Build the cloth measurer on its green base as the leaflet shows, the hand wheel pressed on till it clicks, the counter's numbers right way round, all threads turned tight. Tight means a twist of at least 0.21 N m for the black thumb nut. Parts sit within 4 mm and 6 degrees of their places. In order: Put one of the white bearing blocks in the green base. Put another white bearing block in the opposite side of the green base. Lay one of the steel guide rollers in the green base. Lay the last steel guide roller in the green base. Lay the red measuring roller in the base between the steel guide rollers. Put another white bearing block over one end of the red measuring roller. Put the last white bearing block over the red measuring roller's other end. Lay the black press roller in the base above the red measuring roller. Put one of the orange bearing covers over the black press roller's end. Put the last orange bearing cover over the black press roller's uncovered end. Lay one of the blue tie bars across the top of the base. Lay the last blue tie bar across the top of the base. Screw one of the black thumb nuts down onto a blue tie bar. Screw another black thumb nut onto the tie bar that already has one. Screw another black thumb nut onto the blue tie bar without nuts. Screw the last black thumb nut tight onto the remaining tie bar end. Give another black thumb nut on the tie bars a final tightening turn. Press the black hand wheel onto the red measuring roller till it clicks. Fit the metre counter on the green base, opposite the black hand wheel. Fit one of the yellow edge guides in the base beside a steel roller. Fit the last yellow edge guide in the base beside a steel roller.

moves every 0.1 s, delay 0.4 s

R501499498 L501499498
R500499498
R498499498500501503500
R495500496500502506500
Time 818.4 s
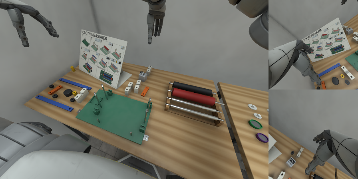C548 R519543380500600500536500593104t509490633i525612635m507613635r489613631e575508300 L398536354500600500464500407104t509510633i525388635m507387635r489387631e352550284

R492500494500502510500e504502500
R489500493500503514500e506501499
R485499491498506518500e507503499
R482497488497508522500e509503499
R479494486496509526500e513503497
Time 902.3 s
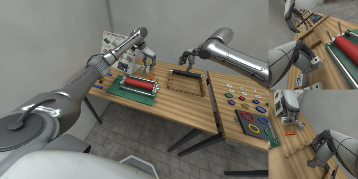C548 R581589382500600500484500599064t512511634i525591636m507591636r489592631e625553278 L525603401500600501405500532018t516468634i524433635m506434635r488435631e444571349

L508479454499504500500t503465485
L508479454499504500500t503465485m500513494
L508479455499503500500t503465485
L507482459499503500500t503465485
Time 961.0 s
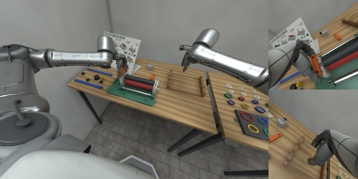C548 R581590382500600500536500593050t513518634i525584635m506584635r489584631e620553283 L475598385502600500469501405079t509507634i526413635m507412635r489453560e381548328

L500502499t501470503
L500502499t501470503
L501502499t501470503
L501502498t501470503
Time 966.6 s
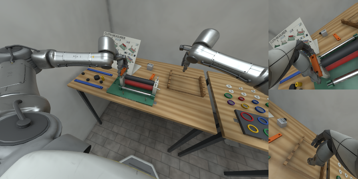C548 R581590382500600500536500593050t513518634i525584635m506584635r489584631e620553283 L476598384502600500469501405079t509507634i526413635m506412635r489453560e382548329

L499498498t501471503
L499498499t501471503
L500499499t501471503
L500501499t500471503
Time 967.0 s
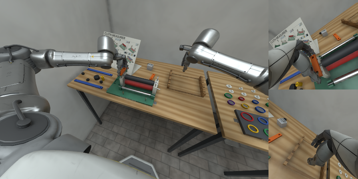C548 R581590382500600500536500593050t513518634i525584635m506584635r489584631e620553283 L475598384502600500469501405079t509507634i526413636m506412635r489453560e381548328

L501502499t500471503
L501502498t500471503
Lt500471503
L501501499t500471503
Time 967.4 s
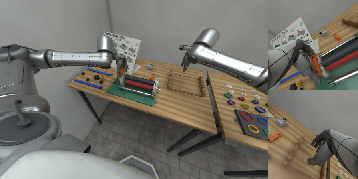C548 R581590382500600500536500593050t513518634i525584635m506584635r489584631e620553283 L475598384502600500469501405079t509507634i526413636m506412635r489453560e381548328

L500500500t500471503
Lt500471503
Lt500471503
Lt500471503
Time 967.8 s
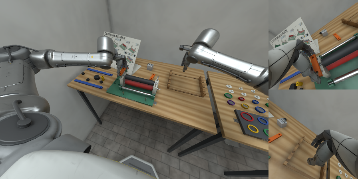C548 R581590382500600500536500593050t513518634i525584635m506584635r489584631e620553283 L475598384502600500469501405079t509507634i526413636m506412635r489453560e381548328

Lt500471503i499514498
Lt500471503
L500497499t500471503
L500491499t500471503
L501488498t499471503
L501492498t499471503
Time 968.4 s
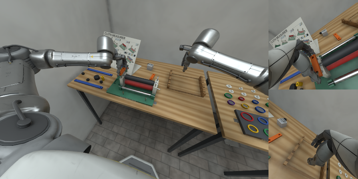C548 R581590382500600500536500593050t513518634i525584635m506584635r489584631e620553283 L475598385502600500469501405079t509507634i526413636m506412635r489453560e381548328

Lt499471503
Lt499471502
Lt499471502
L501500499t499471502
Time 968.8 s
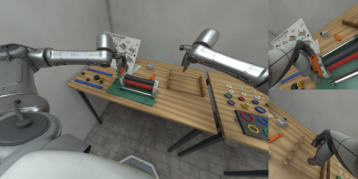C548 R581590382500600500536500593050t513518634i525584635m506584635r489584631e620553283 L475595384502600501469501405079t509507634i526413636m506412635r489453560e381547328

L502502499t499471503
L503503499t499471503
L502504499t499471503
L501504499t499471503
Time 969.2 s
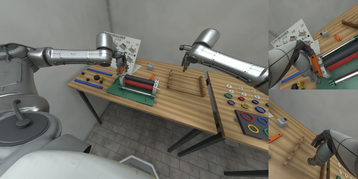C548 R581590382500600500536500593050t513518634i525584635m506584635r489584631e620553283 L475595385502600500469501405079t509507634i526413636m506412635r489453560e381547328

L501504499t499471503
L501505498t499471503
L500505498t499471502
L500506498t499471503
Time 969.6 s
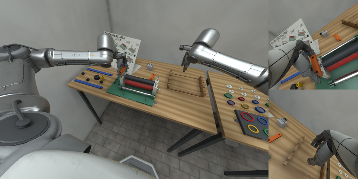C548 R581590382500600500536500593050t513518634i525584635m506584635r489584631e620553283 L475597385502600500469501405079t509507634i526413636m506412635r489453560e382548328

L500508499t499471503
L500499499500500500500t498471503
Lt499471503i499513499m500513498
Lt498471503
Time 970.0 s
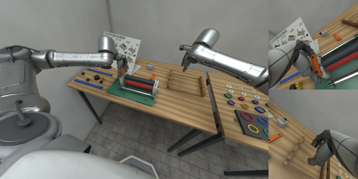C548 R581590382500600500536500593050t513518634i525584635m506584635r489584631e620553283 L475598385502600501469501405079t509507634i526413635m506412635r489453560e382549329

Lt498471503
Lt498471503
Lt498471503
Lt498471503
